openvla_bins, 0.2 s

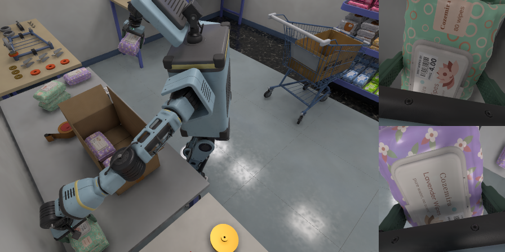R -347 -504 1395, -29 61 74, -94 -33 -10, 97. L -448 429 951, 11 60 79, -76 56 -32, 110. Base. Camera 1098, -1 -68 -73

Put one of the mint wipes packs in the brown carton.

128 128 128 128 128 128 215 132 128 132 126 127 130 255 128 128 128
